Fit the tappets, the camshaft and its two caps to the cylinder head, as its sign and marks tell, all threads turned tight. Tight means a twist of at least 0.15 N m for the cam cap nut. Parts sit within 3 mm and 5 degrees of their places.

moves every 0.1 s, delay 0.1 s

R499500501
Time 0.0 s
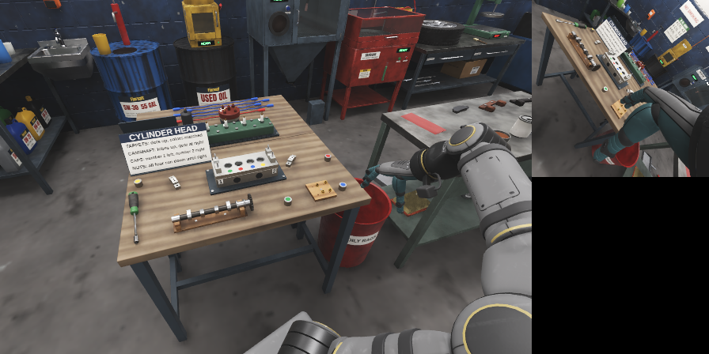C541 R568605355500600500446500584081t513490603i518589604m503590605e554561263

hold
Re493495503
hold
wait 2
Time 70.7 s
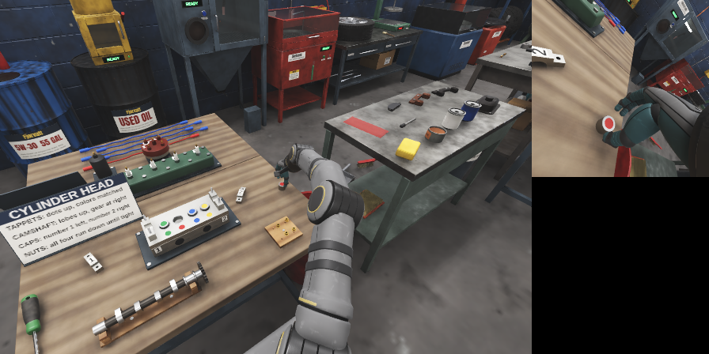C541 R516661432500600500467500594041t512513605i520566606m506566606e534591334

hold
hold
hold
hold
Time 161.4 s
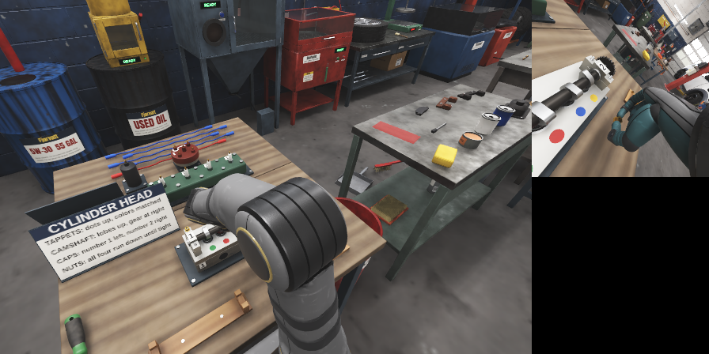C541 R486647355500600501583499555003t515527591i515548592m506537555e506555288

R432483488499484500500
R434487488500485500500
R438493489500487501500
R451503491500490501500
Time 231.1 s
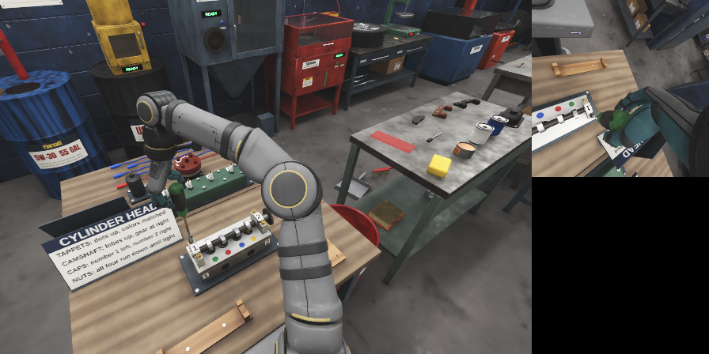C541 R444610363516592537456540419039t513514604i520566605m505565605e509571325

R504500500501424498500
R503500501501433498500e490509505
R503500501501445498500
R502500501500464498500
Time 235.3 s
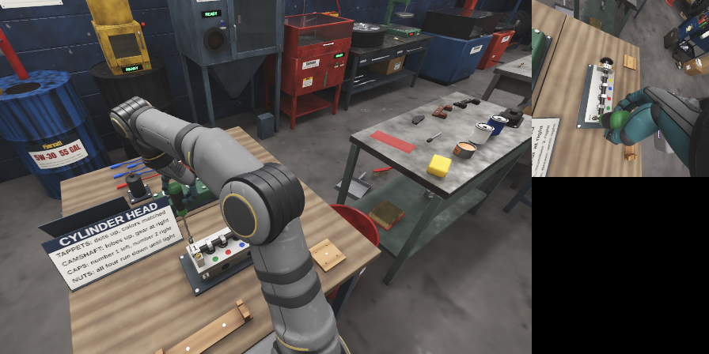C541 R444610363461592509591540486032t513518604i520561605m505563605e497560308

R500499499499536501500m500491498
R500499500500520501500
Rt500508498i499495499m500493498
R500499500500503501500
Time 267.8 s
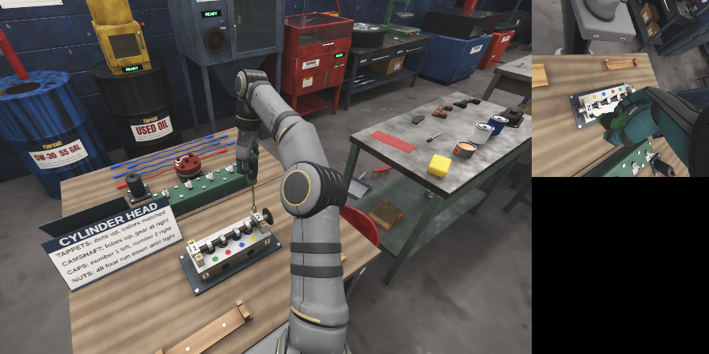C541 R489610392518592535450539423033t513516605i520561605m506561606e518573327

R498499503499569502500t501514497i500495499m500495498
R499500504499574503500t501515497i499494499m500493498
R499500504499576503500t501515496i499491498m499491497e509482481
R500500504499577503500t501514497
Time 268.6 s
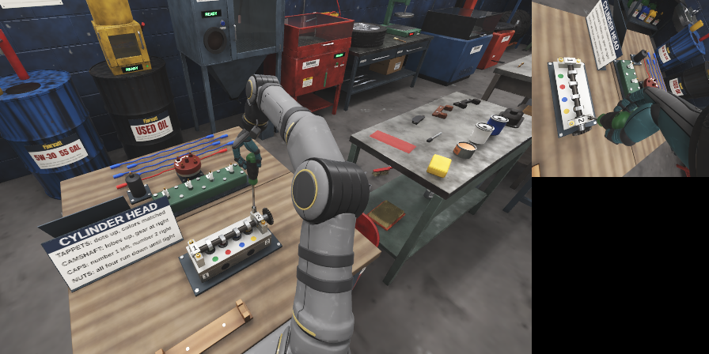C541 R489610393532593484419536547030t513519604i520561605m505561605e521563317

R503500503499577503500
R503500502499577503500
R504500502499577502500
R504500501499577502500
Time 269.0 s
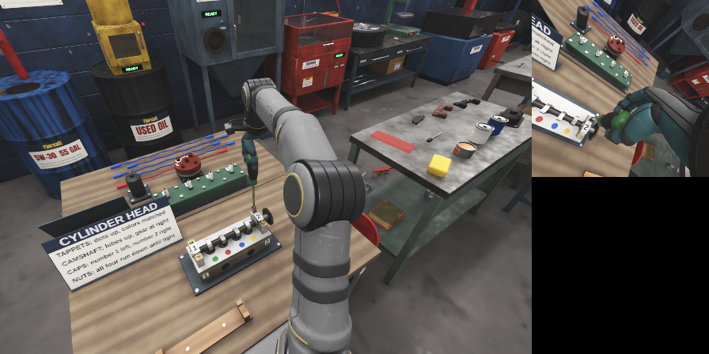C541 R489610393507594466478535591030t513519604i520560605m505561605e517559311

R504500500499577502500
R503500499499577502500
R503500498499577502500
R503500498499577502500
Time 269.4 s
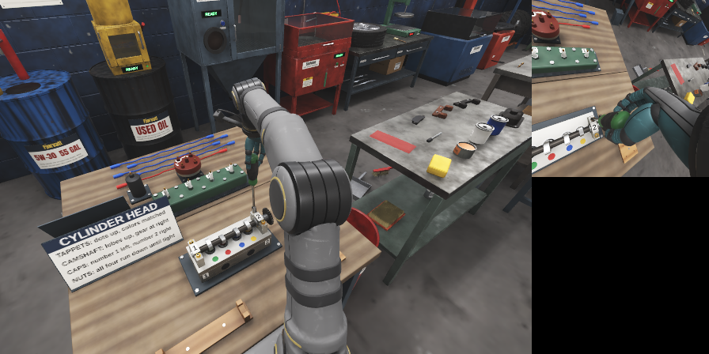C541 R489610393478593470550537578030t513518604i520560605m505561605e512557309

R502500498499577502500e490509512
R501500497499577502500
R500500497498577502500
R500500496498577502500
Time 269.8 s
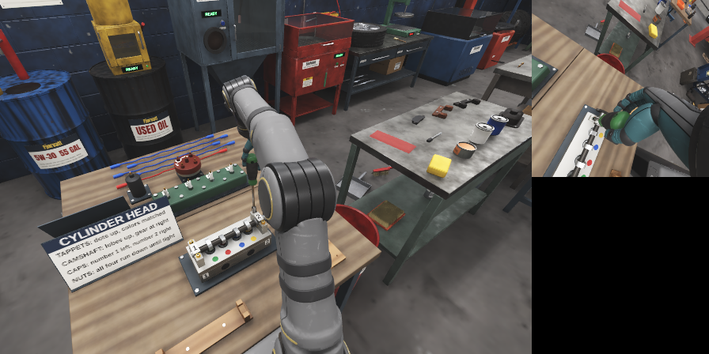C541 R489610393461592496590539517030t513518604i520560605m505561605e508560312

R499500496498577502500
R498500497499575502500
R498500498499567502500
R498500498499555502500
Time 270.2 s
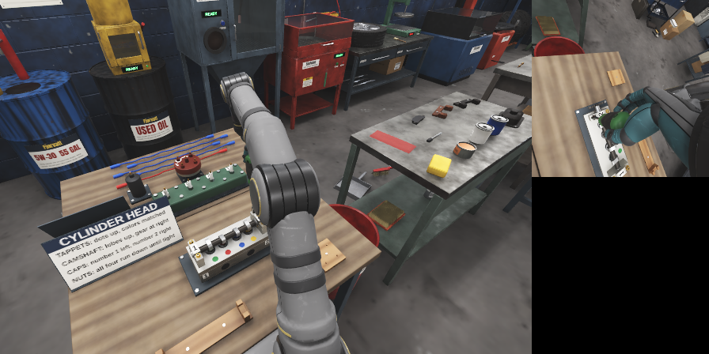C541 R489610392468592525574540446030t513518605i520560605m505561605e505564317

R499500499499536502500i499493499m501492499
R499500500500520501500
hold
hold
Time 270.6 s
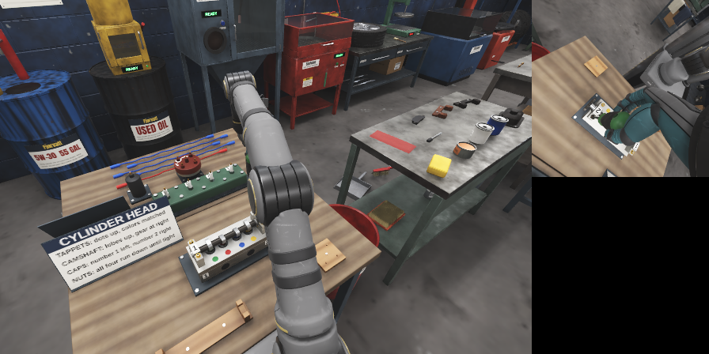C541 R489610392479592534547540421031t513518605i520561605m506561605e504567320

hold
R500500501501500501500
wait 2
R500500501501498501500t501512498i499494499m500494499
R500500501501494500500t500504500i500498500m500498500
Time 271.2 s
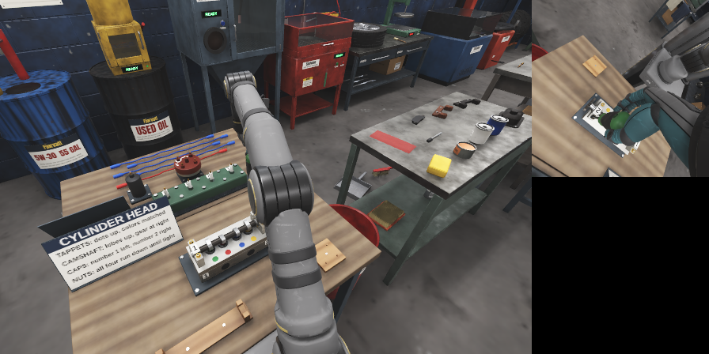C541 R495609391479592535546540421031t513518605i520561605m506561605e510566320

R500500502501484500500t500499500i500501500m500501500
R501500502501471500500t500499500i500501500
R502500503501454499500t500499500i500502500m500502500
R502500503502440499500t500498500i500503500m500503500
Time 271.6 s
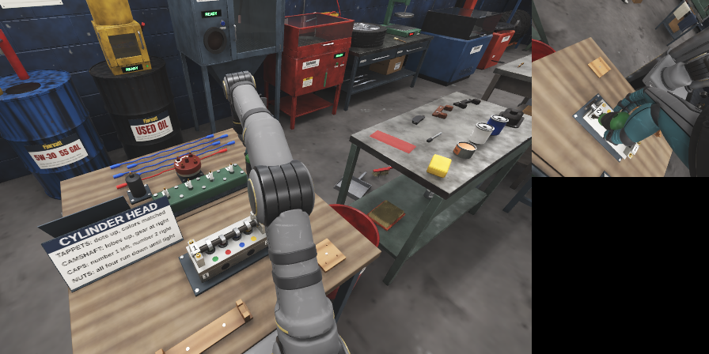C541 R489610392475591532556541428034t513516605i520562605m506562605e504567320

R502499503502430498500t500497500i500503500m500504500
R501499503502425498500e512484483
R501499503502423497500t500499500m500501500
R500499504502423497500
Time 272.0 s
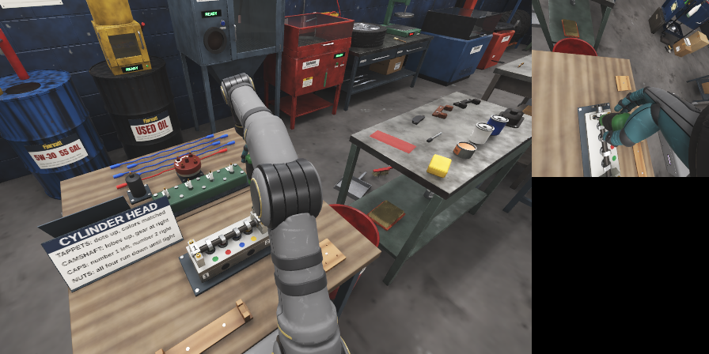C541 R489610393461591511589541479040t513513605i520565605m506566605e506562315

R499499504502423497500m500499500
R498500503502423497500
R498500503502423497500
R497500502502422497500
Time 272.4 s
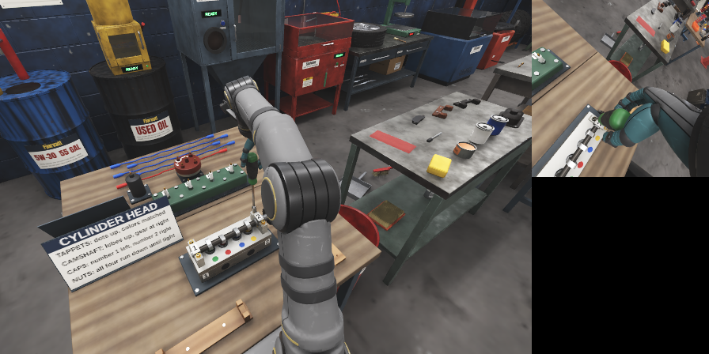C541 R489610393466592482577538552040t513513605i520565605m506566605e510559311

R497499502502422497500
R497499501502422498500
R497499500502423498500e517504507
R497500500502423498500
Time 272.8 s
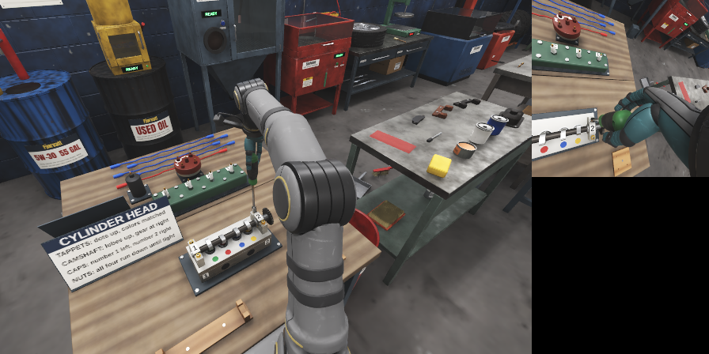C541 R489610393492593465515536592040t513513605i520565605m506565605e514557309

R497500499502423498500
R498499499502422498500
R498499498502422498500
R499500498501422498500
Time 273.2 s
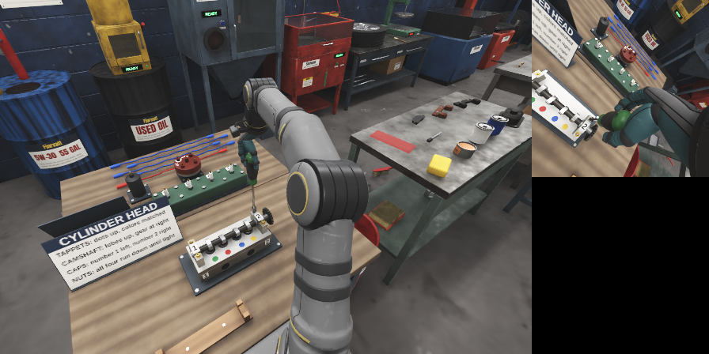C541 R489610393522594473443535575040t513513605i520565605m506565605e518560313

R499500497501423498500
R500500497501423498500
R500500497502423498500
R501500497502422498500
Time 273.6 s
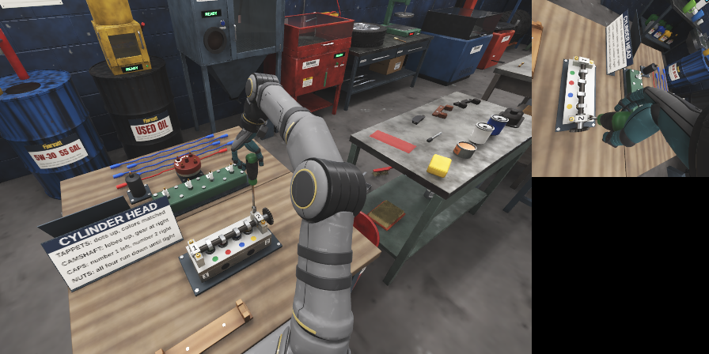C541 R489610392536593499407536510040t513513605i520565605m506565605e521565319

R501500497501422498500
R502500497501423498500
R503500498501423498500
R503500498501425498500e494510509
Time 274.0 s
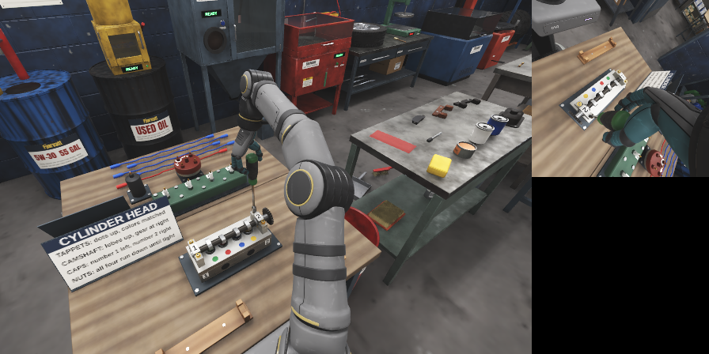C541 R489610392526592528430539440040t513513605i520565605m506565605e519571325

R503500499501433498500
R502500500501445498500
R502500500500463499500
hold
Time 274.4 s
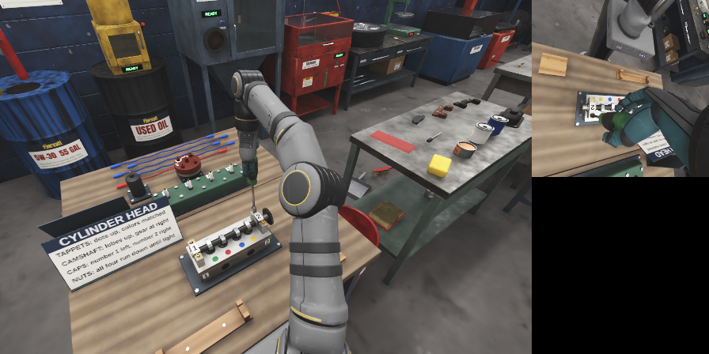C541 R489610392502591541489541409040t513513605i520565605m506565605e517573327

hold
hold
hold
hold
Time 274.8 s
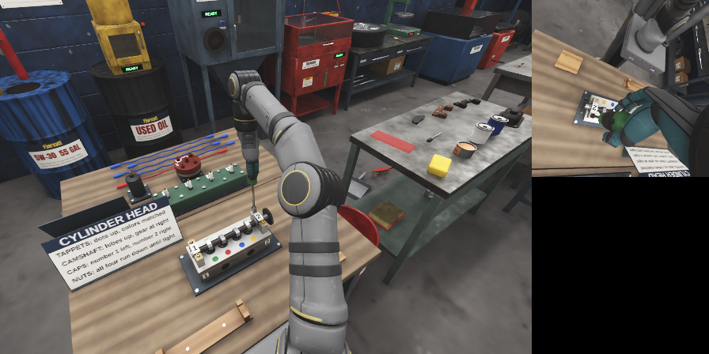C541 R489610392495592540506540409040t513513605i520565605m506565605e517574328

R500499500500502500500t500504500i500497500m500497500
R500499500500506500500t500506500i500495500m500495500
R499499500500516500500i500495500m500495500
R499500500500529501500t500502500i500499500m500499500
R498500501500546501500t500507498i499497499m500497498
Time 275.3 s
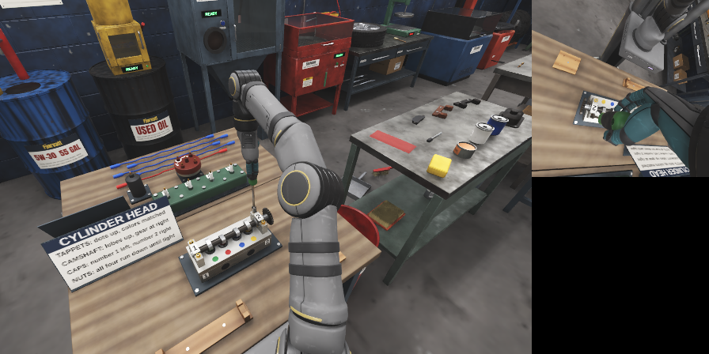C541 R489610392497592540501540408035t513516605i520563606m506564606e517574328

R497500502499560502500t501513497i499494499m499494498
R497500502499570502500t501516496i499492498m499492497
R497499503499575502500t501513497
R497499503499577502500i499491499m500491498
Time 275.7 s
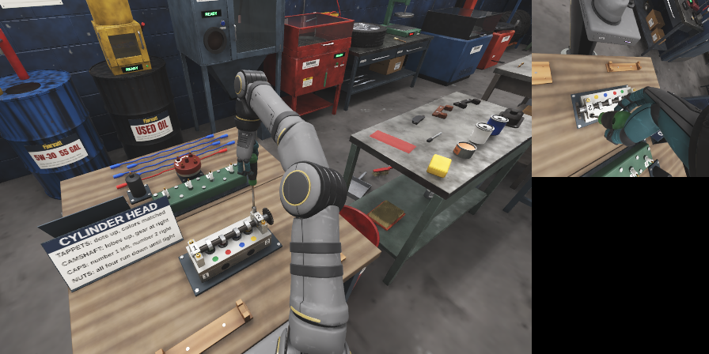C541 R489610392517592535452539421032t513519604i520562605m505564605e518573327

R498499503499577503500i499492499
R499499504499577503500t500511498m500492498e509481481
R500499504499577503500t500512498m500491498
R501499504499578503500
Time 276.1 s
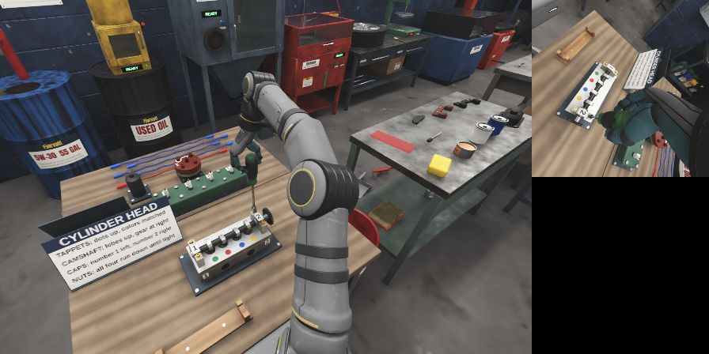C541 R489610392536593512409537481031t513519604i520562605m505563605e520568322

R501499504499578503500
R502499503499578503500t501512497
R502499503499577503500t501511498m500492498
R503499503499577503500t501509498i499494499m500493498
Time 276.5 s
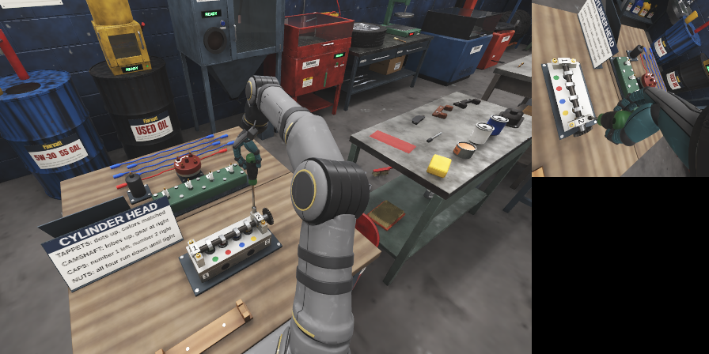C541 R489610393530594482423535553031t512519604i520562605m505563606e520562315

R503499502499577503500t501511498i499493499m500492498
R504499501499577502500t501512497i499492498m500492497
R504499501499578502500
R504499500499578502500
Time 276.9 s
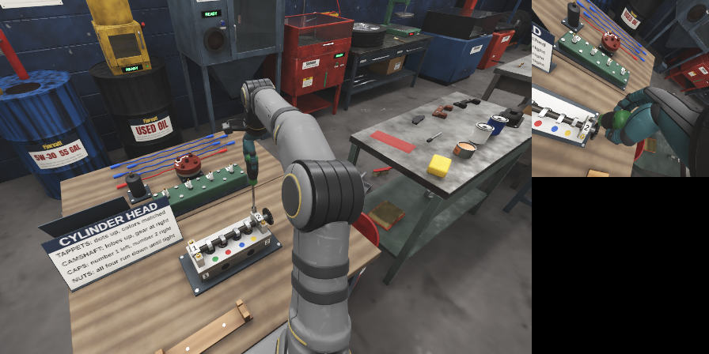C541 R489610393504594465485535592031t512519604i520562606m505563605e515558310

R504499499499578502500
R503499498499578502500t501508499i499495499m500494498e489504505
R503499498499577502500
R502499498499577502500
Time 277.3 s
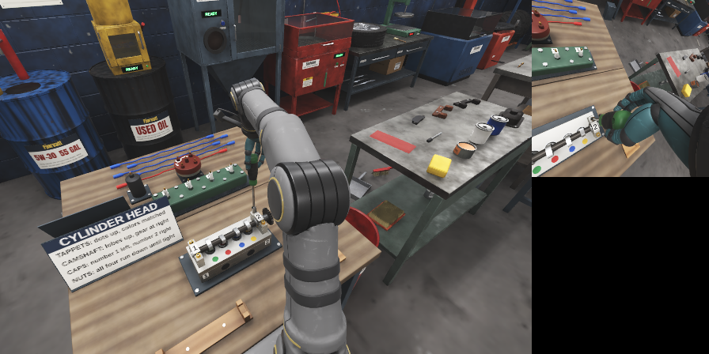C541 R489610392475593472557537573031t512519604i520561605m505563605e511558309

R502499497499577502500
R501499496499578502500
R500499496498578502500t502510498i499494499m500493499
R499500496498578502500t502512498i499493499m500492499
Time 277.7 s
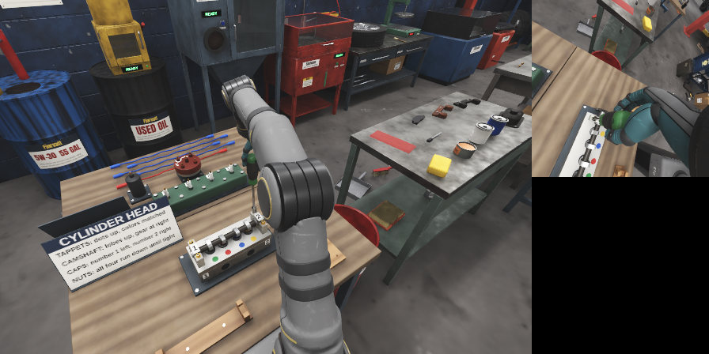C541 R489610393461592499592539509032t512518604i520562605m505563605e507560313

R498500497498576502500t502513497i499492498m500491498
R498500497499567502500
R498500498499555502500
R499499499500536502500
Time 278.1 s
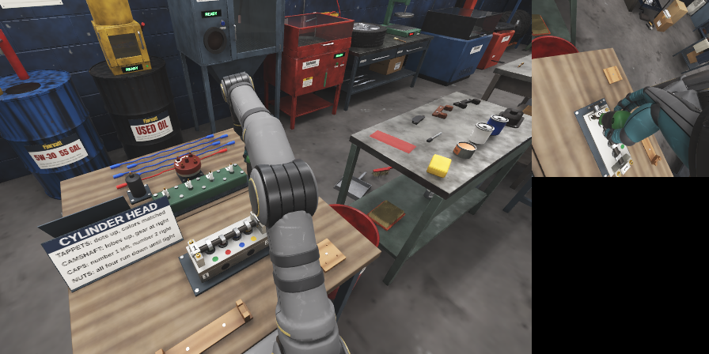C541 R489610392470592527569540440031t513519604i520562605m505563605e504565319

R499499500500520501500
Rt500510498i499493499m500492498
Rt500508498i499494499m500493498
R500499501501501501500t500508499
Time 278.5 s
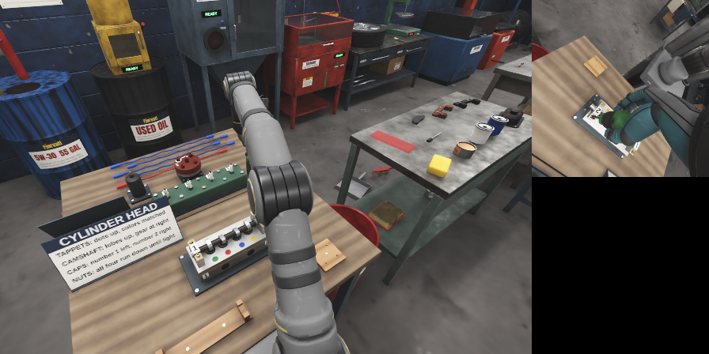C541 R489610392479592534547540421031t513519604i520562605m505563605e503567320

hold
Rt500506499i499496499m500495499
R500499501501498501500t500502500i500499500m500498500
R500499501501494500500t500500499i500501500m500501500
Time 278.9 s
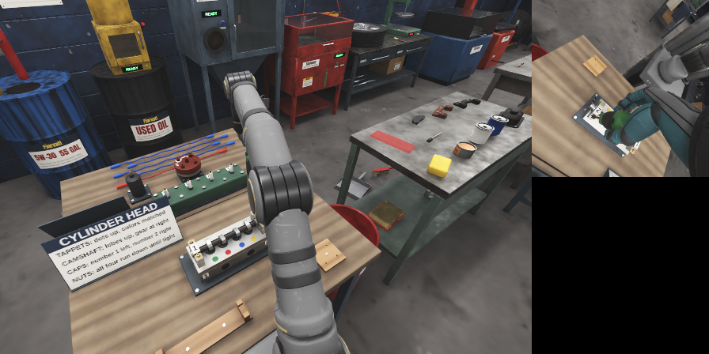C541 R489610392479591535546540421032t513518604i520562605m505563605e503567320

R501499501501484500500t500499500i500501500m500501500
R501500501501471499500t500498500i500501500m500502500
R502500502501454499500t500499500i500501500
R502500502501440498500
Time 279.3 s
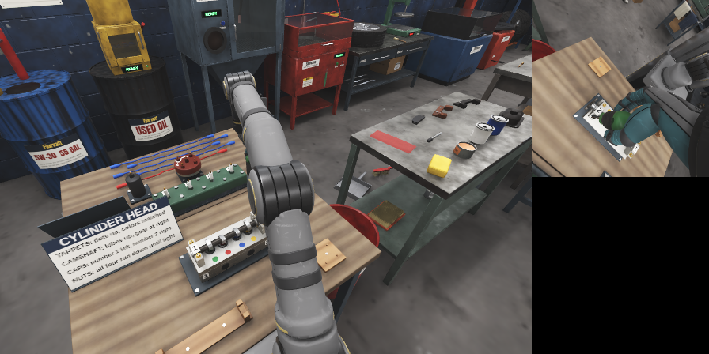C541 R489610392475591532556541428036t513516604i520564605m505565605e504566320

R502499503501430498500t500499500e511485484
R501499503501425498500m500499500
R501499504502423498500t500498500
R500499504502423497500
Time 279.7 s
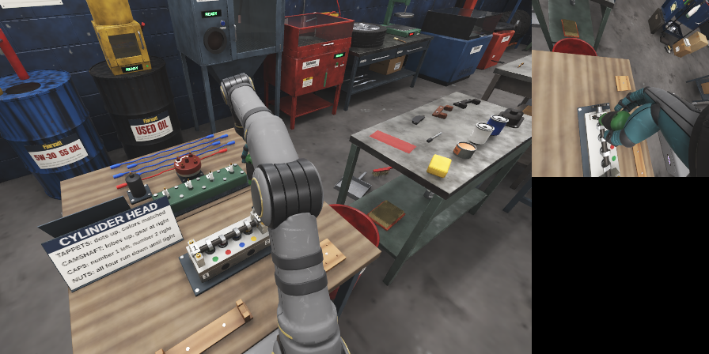C541 R489610393461591511589540479037t513515604i520565605m505566605e506562315

R499499503502423497500
R498499503502423497500
R498500503502423497500
R498500502502423498500
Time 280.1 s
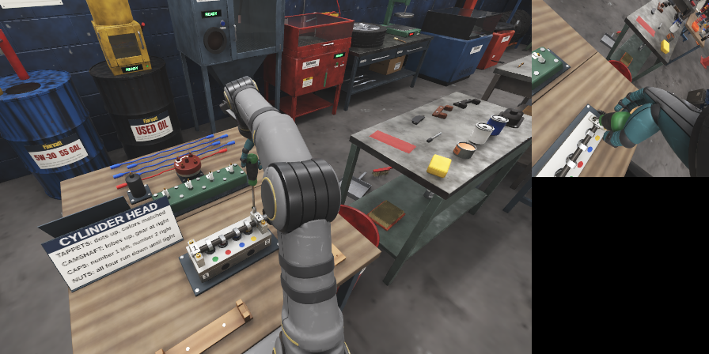C541 R489610393467592481577538552038t513514604i520565605m505565605e510559311

R498500502502423498500
R497499501502422498500
R497499501502422497500e517505507
R497499500502422497500
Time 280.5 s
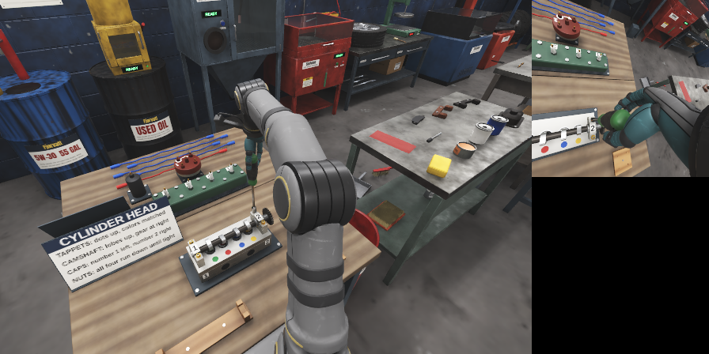C541 R489610393492593465515536592038t513514604i520565605m505565605e514557309

R497500499502423498500
R497499499502423498500
R498500498502423498500
R498500498501422498500
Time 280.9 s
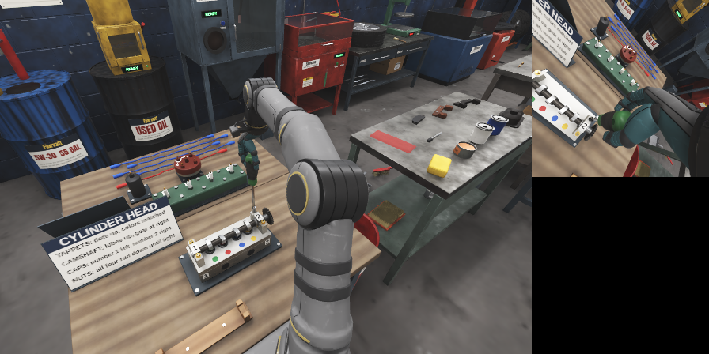C541 R489610393522594473443535575038t513514604i520565605m505565605e518560313

R499500497501422498500
R500500497501422498500
R501500497501423498500
R501500497501423498500
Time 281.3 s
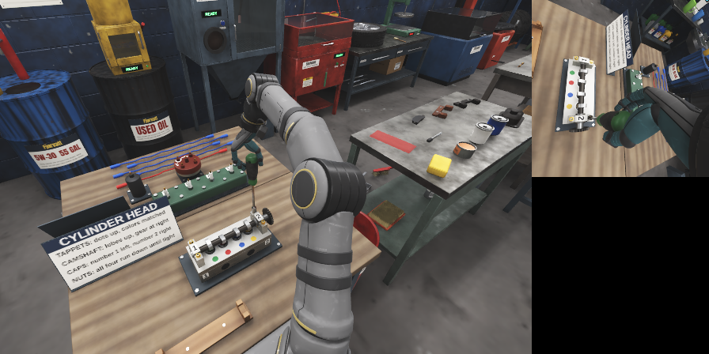C541 R489610392536593499407536510038t513514604i520565605m505565605e521565319

R502500497501423498500
R502500497501422498500
R503500498501422498500
R503500498501424498500
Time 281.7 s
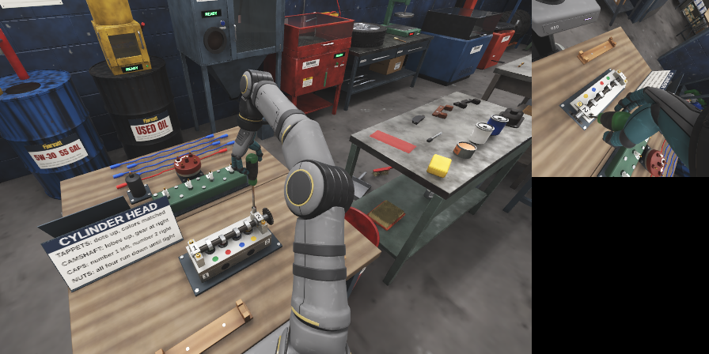C541 R489610392527592528430539440038t513514604i520565605m505565605e519571325

R503500499501433498500e496507506
R502500499501445498500
R502500500500464499500
hold
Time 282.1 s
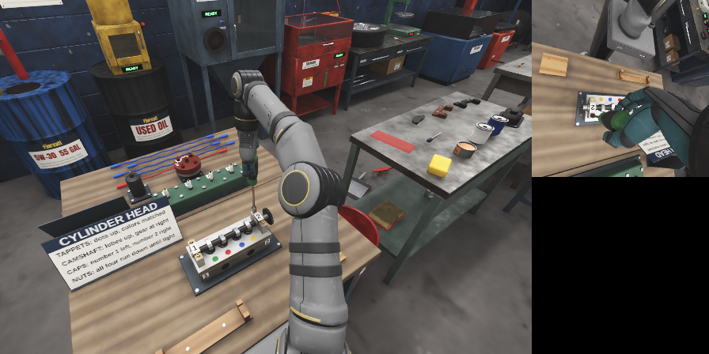C541 R489610392502591541490541409038t513514604i520565605m505565605e517573327

R500499500500492500500
hold
hold
R500500500
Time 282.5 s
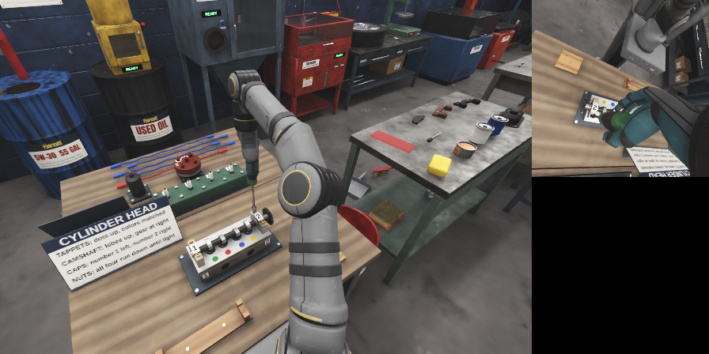C541 R489610392495591540506541409038t513514604i520565605m505565605e517574327

Rt500502500i500497500m500497500
R500500500500502500500t500505500i500495500m500495500
R500500500500505500500
R499500500500516500500t500504500i500495500m500495500
R499500501499529501500t500502500i499499500m500499500
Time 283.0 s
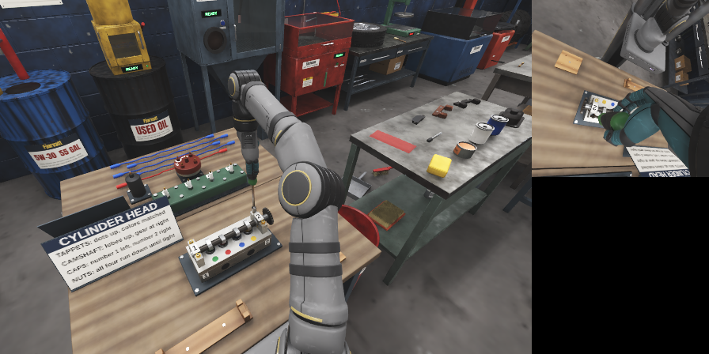C541 R489610392496591541504541409032t513516604i520562605m505561605e517573327

R498500501499546502500t500507499i499497499m500498499
R497500502499560502500t501512498i499495499m500496498
R497500502499570502500t501512498i499494499
R497499502498575502500t502512498i499493499m500494499
